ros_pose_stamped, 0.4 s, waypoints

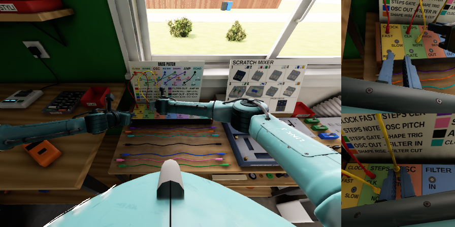R 638 72 97, 77 21 -60, 26 -97 0, 10. L 519 203 133, 77 -20 -60, -25 -97 0, 17. Base. Head 0 46. Camera 110 0 559, 70 0 -72, 0 -100 0
right_pose: {position: {x: 0.6383, y: 0.0719, z: 0.0975}, orientation: {x: -0.887, y: -0.117, z: -0.442, w: 0.058}}
right_gripper: {position: 0.0097}
left_pose: {position: {x: 0.5186, y: 0.2026, z: 0.1330}, orientation: {x: 0.888, y: -0.115, z: 0.441, w: 0.055}}
left_gripper: {position: 0.0173}
base: {forward: 0.0000, left: 0.0000, turn_left: 0.000}
head: {pan: -0.001, tilt: 0.802}

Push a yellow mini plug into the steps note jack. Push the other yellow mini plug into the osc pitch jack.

right_pose: {position: {x: 0.6381, y: 0.0743, z: 0.0835}, orientation: {x: -0.887, y: -0.117, z: -0.442, w: 0.058}}
right_gripper: {position: 0.0004}
left_pose: {position: {x: 0.5186, y: 0.2027, z: 0.1328}, orientation: {x: 0.888, y: -0.115, z: 0.441, w: 0.055}}
base: {forward: -0.0001, left: 0.0000, turn_left: 0.000}
head: {pan: -0.001, tilt: 0.800}
